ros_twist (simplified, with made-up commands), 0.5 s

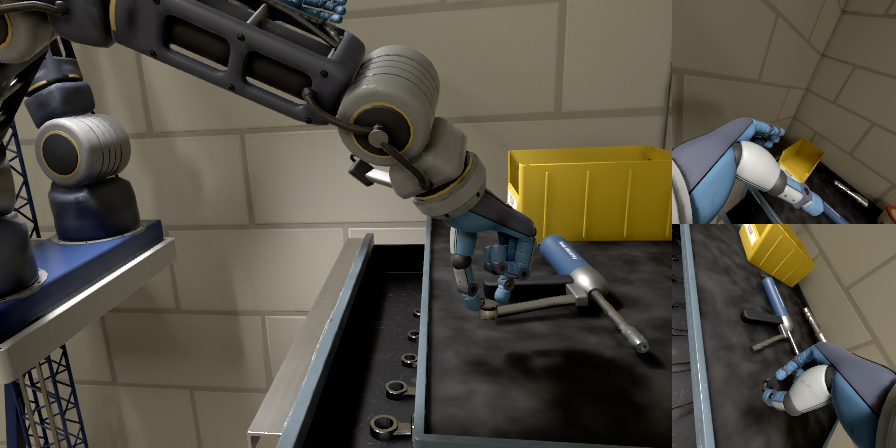R 856 -208 1022, 0 0 -100, 84 54 0, 10, tips 13 23 104, 13 54 106, 6 38 54, -8 35 49. L 635 158 1345, 82 -46 -34, -48 -87 2, 81, tips 13 10 103, 18 -89 104, 3 -89 105, -11 -90 102. Camera 809 -698 1235, -19 94 -27, 98 18 -7

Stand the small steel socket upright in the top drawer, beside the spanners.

right_twist: {linear: {x: -0.066, y: 0.099, z: 0.001}, angular: {x: 0.00, y: 0.00, z: 0.42}}
right_gripper: {position: 0.000}
right_thumb: {thumb_x: 0.000, thumb_y: 0.000, thumb_z: 0.000}
right_index: {index_x: 0.000, index_y: 0.000, index_z: 0.000}
right_middle: {middle_x: 0.000, middle_y: 0.000, middle_z: 0.000}
right_ring: {ring_x: 0.000, ring_y: 0.000, ring_z: 0.000}
left_twist: {linear: {x: 0.000, y: 0.000, z: 0.000}, angular: {x: 0.00, y: 0.00, z: 0.00}}
left_gripper: {position: 0.081}
left_thumb: {thumb_x: 0.000, thumb_y: 0.000, thumb_z: 0.000}
left_index: {index_x: 0.000, index_y: 0.000, index_z: 0.000}
left_middle: {middle_x: 0.000, middle_y: 0.000, middle_z: 0.000}
left_ring: {ring_x: 0.000, ring_y: 0.000, ring_z: 0.000}
